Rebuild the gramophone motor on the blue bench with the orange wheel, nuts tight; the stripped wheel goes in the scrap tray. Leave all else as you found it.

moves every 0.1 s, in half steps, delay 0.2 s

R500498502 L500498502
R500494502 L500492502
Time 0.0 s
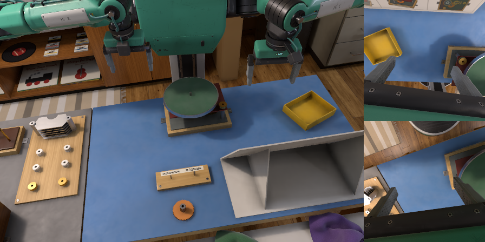C548 R449645438501600500600499499110e357604452 L550644412500600500400500501110e628602463

R500480502e500484498 L500480502e498482498
R500464502e500466500 L498464502e498464498
R500450502e500458500 L498450504e498458496
R498450504e500460500 L500450504e498460496
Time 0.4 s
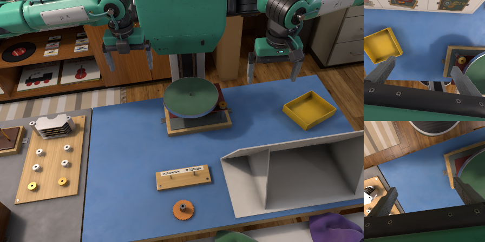C548 R449642438501600500600499499110e357603452 L551641412500600500400500501110e628600463

R498454502e500460498 L500454502e498458496
R500456502e500458498 L500456500e498456498
R500458502e500460498 L500458502e498458498
R500464502e500464498 L500464502e500462496
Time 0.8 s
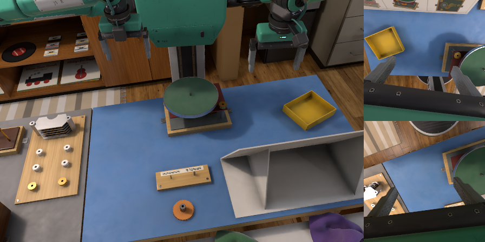C548 R448632438501600500600499499110e357593452 L550630412500600500400500501110e628591463

R500478502e498474498 L498478502e500472496
L498492502
hold
hold
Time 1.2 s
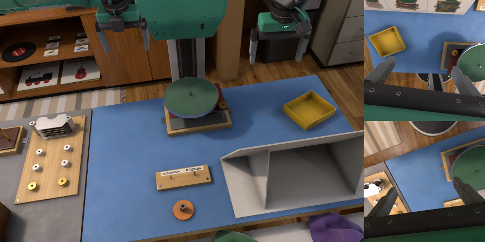C548 R449626438501600500600499499110e357585452 L550624412500600500400500501110e628583463

hold
hold
B496499505
B484495517
B471490532
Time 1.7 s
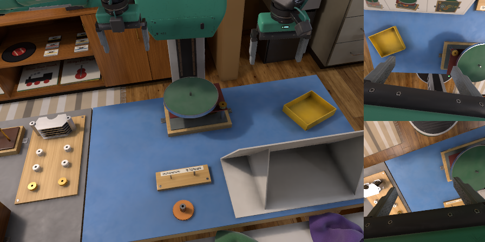C548 R449626438501600500600499499110e357585452 L550625412500600500400500501110e628583463

R498494514 B464487539
B467489535
B480494521
hold
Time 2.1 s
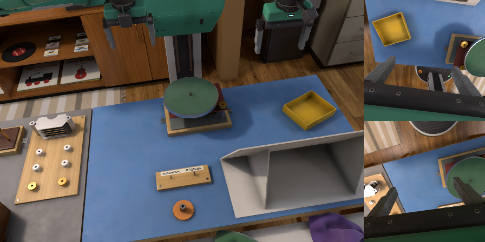C548 R454625448501600500600499508110e362585453 L558624432500600500400500492110e630583492

hold
hold
hold
L498490516
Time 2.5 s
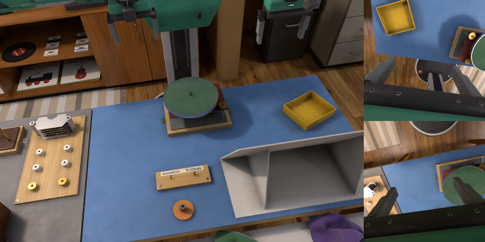C548 R455626448501600500599499511110e363585453 L559625435500600500401500490110e630583494

hold
hold
hold
hold
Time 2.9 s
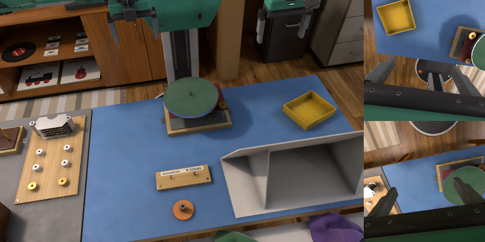C548 R455626450501600500599499511110e362585453 L559624436500600500401500490110e630583495

hold
E500493
E499477
E499465
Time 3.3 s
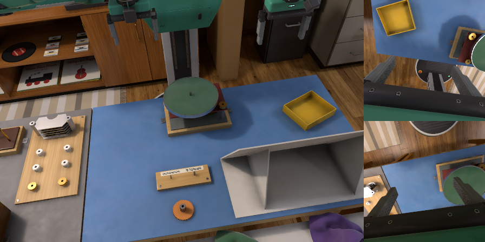C548 R455626449501600500599499511110e362585453 L559625435500600500401500490110e630583495

E499468
hold
hold
hold
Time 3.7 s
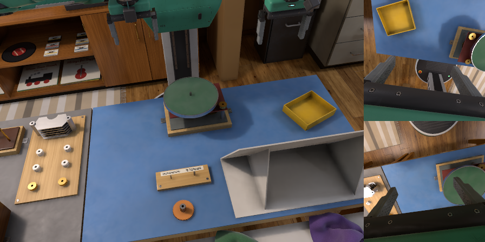C548 R455626449501600500599499511110e362585453 L559625435500600500401500490110e630583495

hold
hold
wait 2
B505500500
B516500500
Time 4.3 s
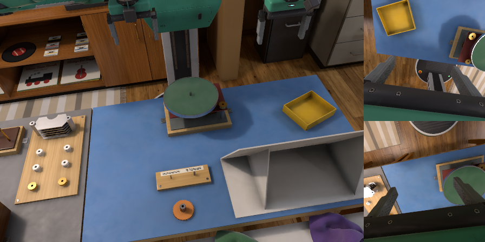C548 R455626449501600500599499511110e362585453 L559624435500600500401500490110e630583495

B526500500
B528500500
B520500500
hold
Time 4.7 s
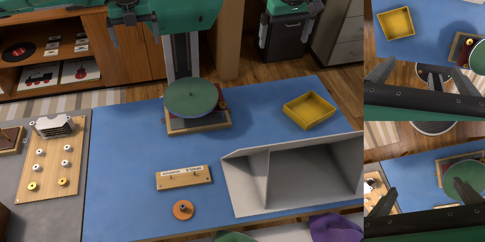C548 R456626439501600500599499511110e364585443 L560625426500600500401500490110e631583485

hold
hold
hold
hold
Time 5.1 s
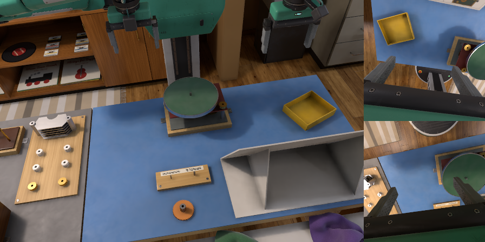C548 R456625439501600500599499511110e364585442 L560624425500600500401500490110e632583484

hold
hold
hold
hold
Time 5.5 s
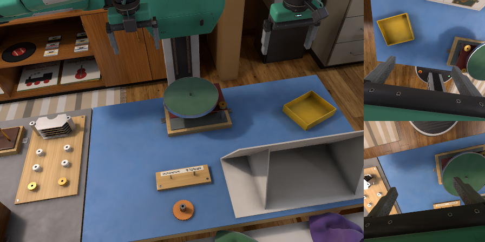C548 R456626438501600500599499510110e364585442 L560625424500600500401500490110e631583484

hold
R500500498500496500460 L496500500500504500460
R502500496500488500460 L488498502500512500460
R507498491500470500465 L471498504500530500460
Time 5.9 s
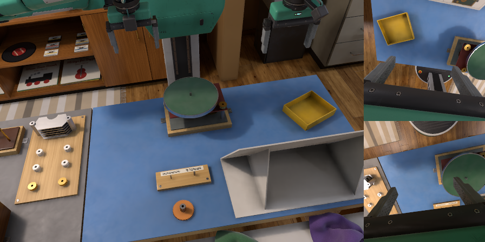C548 R456626438501600500599499511106e364585442 L560624425500600500401500490110e631583484

R512498485500450500500 L453498504500550500478
R517502476500428500500 L433504504500572500500
R520510468500410500500 L417514504500588500500e461496443
R523528465500402500500 L411534505500598500500e456504436
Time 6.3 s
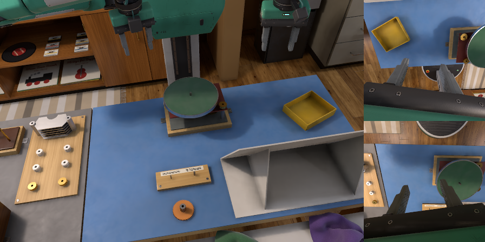C548 R458626435501600500592499539060e366587439 L553624425500600500402500518060e629582480

R523548465500400500500e526544471 L408552507500600502500e454518432
R524564467500402500500e524550473 L410568507500598502500e451532427
R524574469498406500500e521556476 L417576506500592502500e448538429
R519578476498424500500e516554482 L433578506500574502500e457540442
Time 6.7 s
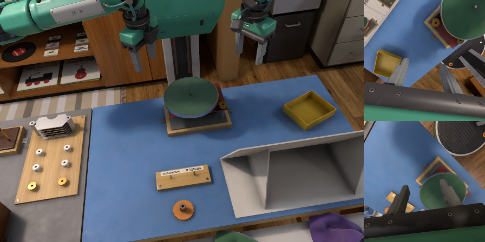C548 R463634427500600501543499590060e371595433 L533634426500600500439500580060e620583467

R514572484498444500500 L451572506498554500500
R507556493500466500500 L473556505498532500500
R502540498500486500500 L488540502500514502500
R502524502498496500500 L496524503
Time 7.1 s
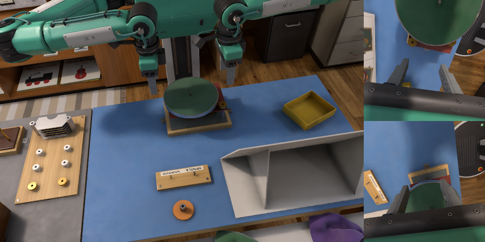C548 R467650421500600500493500600060e375606429 L520650427501600500486500599060e610591454

R500512502 L500510504
L502502502
hold
hold
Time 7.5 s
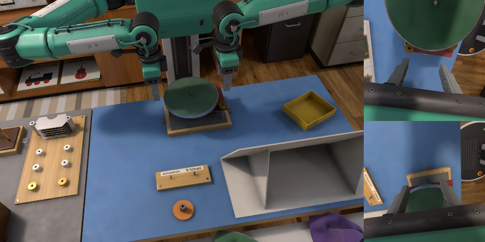C548 R467655421500600500489500599060e375610429 L519655427500600500489500599060e609595452

hold
hold
hold
R501496504 L500496504
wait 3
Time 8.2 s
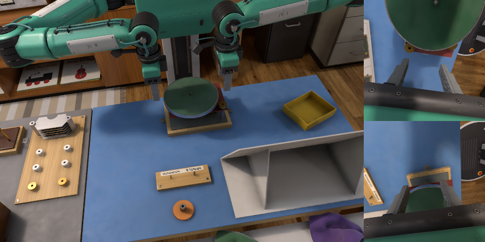C548 R467655421500600500489500599060e375610429 L519655427500600500489500599060e609595452

R504504500 L496504501498500500500
R506512499500498498500 L492512503498498500500
R508526499 L492528503
R506538501500498500500 L492540503
R504540502500498500500 L496542501
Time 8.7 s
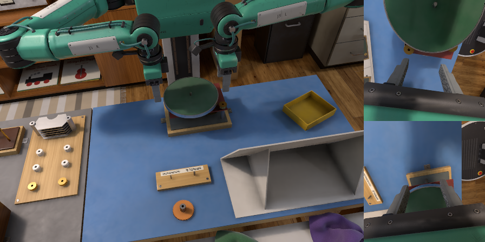C548 R468657421501600500488500599060e375610428 L518657427500600500488500599060e609595452

R502534502 L500536502e493516493
R500520502 L500524502
R501510504 L498510502
R506504503 L494504501
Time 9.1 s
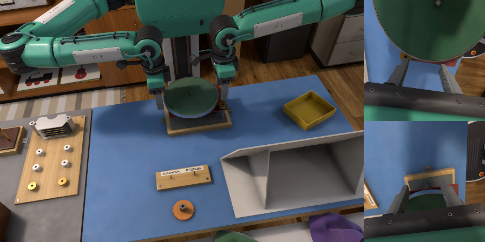C548 R469665421501600500487500599060e376615428 L518665427500600500488500599060e608599450

R512500503 L490500501
R514498504 L488498501
R514498504 L488498501
R510498503 L490498501
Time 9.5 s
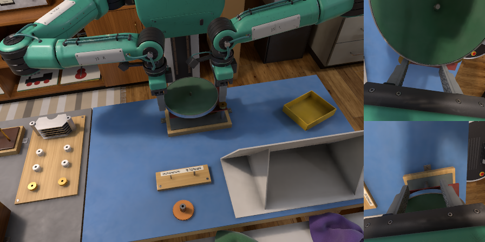C548 R470666421501600500487500599060e377616427 L516666427500600500488500599060e607600449

R512498503 L488498501498500500500
hold
hold
R512494503 L488494501
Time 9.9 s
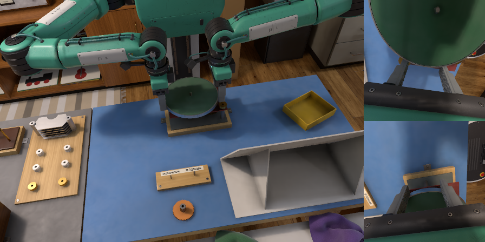C548 R471666421499600500488500599060e378616426 L516666427502600499487501599060e605600448

R512488503 L488488501
R512472503 L488472501
R511456505 L488454502
R511444505e504470499 L488444502
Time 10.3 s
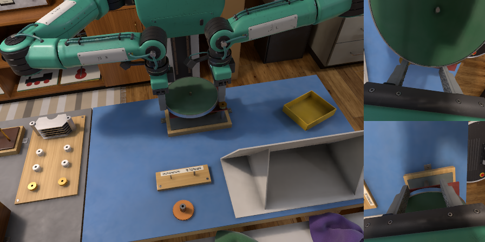C548 R471665421499600500487500599060e378615426 L516665427502600500487501599060e605599448

R509442505 L484442502e494470503
R498454504 L474454501
R482468502 L458466499
R458482501 L434482496
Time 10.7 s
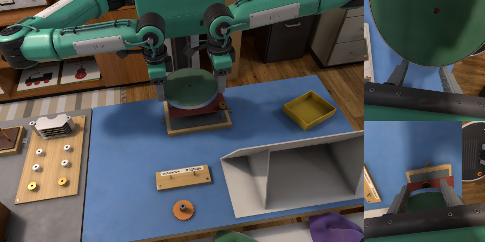C548 R470653421499600500487500599060e378609427 L514654427503600499487501599061e604593449

R439492501 L416490496
R427498501 L402494496
R421498500 L398496497e414496459
R421506502 L398504497e412498463
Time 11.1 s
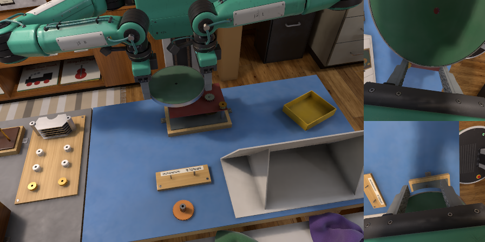C548 R458652420499600500487500599060e369609432 L503653426503600500487501599061e595591444

R421518502 L398516497e410508465
R421534502 L398532495e409520467
R423548503 L400548496e409534469
R423558503 L400556496e411540473
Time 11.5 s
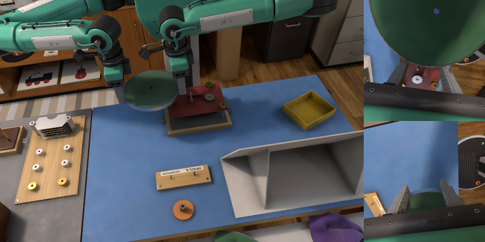C548 R438655420500600499487501599061e352612446 L483656426503600500487501599061e577591436

R425560503 L404556496e410538479
R437558504 L414556495e417536486
R453558504502498498500 L432558498
R477558505 L454558498
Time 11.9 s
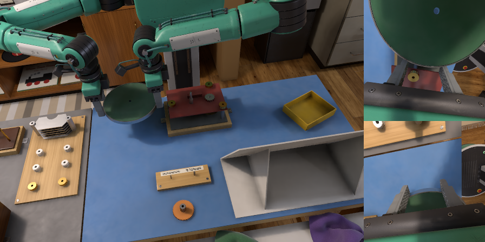C548 R420669419500600499488501599061e339617462 L464669425503600500488500599061e557598431

R495558505 L472558499
R507558507 L484556500
R511554507 L488552501
R513544508e505508493 L490542501e492526499
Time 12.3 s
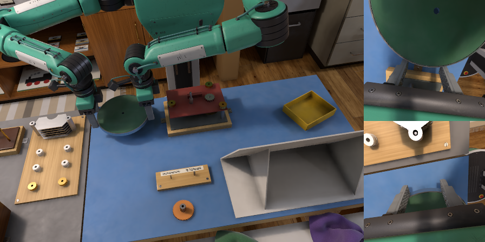C548 R413682419499600500488500599061e335621469 L457683425503600500488500599061e548606429

R513532508 L490530501e494518499
R513518506 L490516499e496514500
R513508506 L490506499e496510500
Le496504501
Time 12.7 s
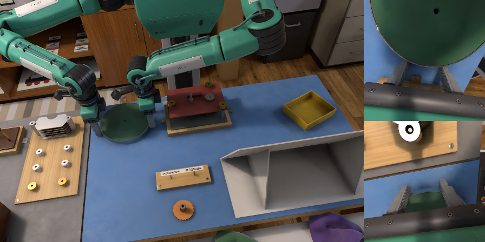C548 R412691419499600500489500599061e336623469 L457692425502600500488501599061e546612429

hold
hold
hold
R509500505 L496498500
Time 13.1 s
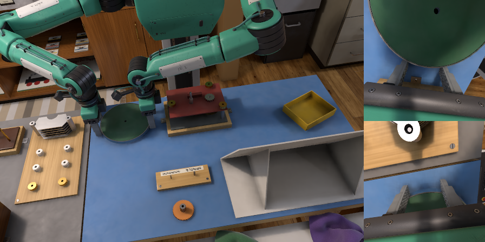C548 R412692419500600500489500599061e336624469 L457692425502600500488501599061e546612429

R503498504 L502498500
R496498503 L510498501
R488498502 L516496504
R490496503 L513492506
L506486503
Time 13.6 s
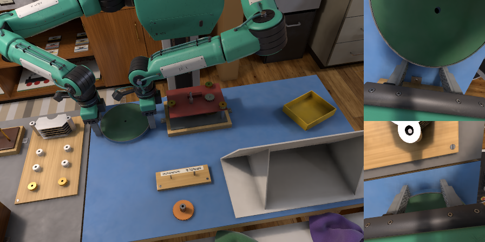C548 R412692419501600500488500599060e335624470 L458692425501600499488501599060e548612429

R500492502 L502468500
R502484500 L502448500500500500484
R502462502 L506430503500506500500
R506442503500504500484 L514420502500514500500e515454506
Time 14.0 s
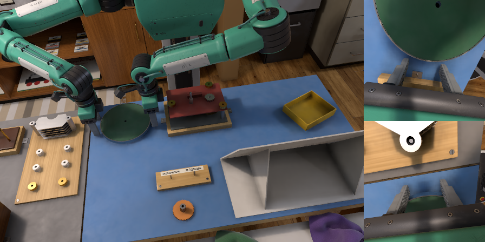C548 R410691419501600500487500599060e334623472 L459687425501600499487501599060e550609429

R518424502500518500500 L530414500502534500500
R534414502500534500500 L549414496502556500500
R560412503500560500500e528478449 L567416494500578500500
R584418504500584502500e541476427 L582422492500594500500
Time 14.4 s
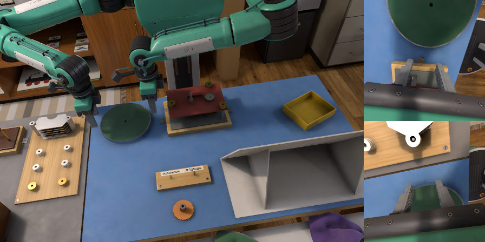C548 R412680419501600500493500600044e334621471 L462673425501600499501501600044e554601430

R596438506500596502500 L586438493500600500500
R600460506500604500500 L584458492500600498500
R600478506500606500500e568486420 L582476492500600498500e572508521
R600490508500606498500e574484423 L582490492500600498500e574514523
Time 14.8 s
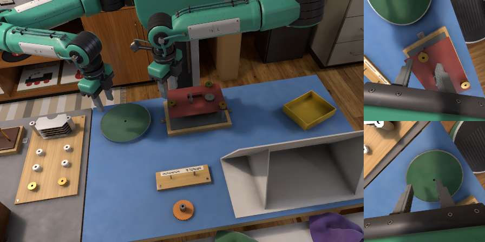C548 R428663420501600500548500588044e343617457 L478656423500600499562501579044e571596434

R602498509500608498500e580490425 L585496494500602500500e577520528
R604500509500612500500e587492428 L587498495500604500500e573526529
R606500509500612500500e593492433 L588500493500604498500e572522533
R604498507498608500500e594492441 L582500492500600498500e563520532
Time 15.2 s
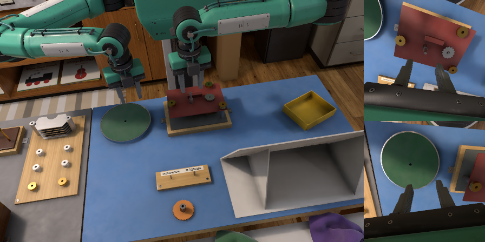C548 R449661420501600500596499527044e358614440 L496653420500600499599500515044e588599439

R590498507498596498500e584492454 L569506494500584500500e557522531
R572498507500578498500 L553514496500564500500
R546498506500550498500 L532524500500540498500
R522498503500526498500 L514534502500520498500
